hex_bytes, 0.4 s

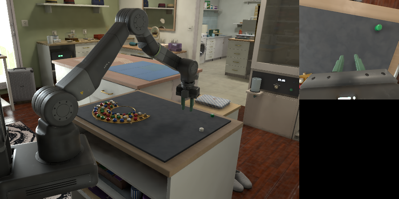R 205 467 1204, 6 99 11, 87 0 -49, 33. Base. Camera 533, 1 33 94, 100 -2 0

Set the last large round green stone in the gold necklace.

AC7B928DB7F184586BB3D800800800
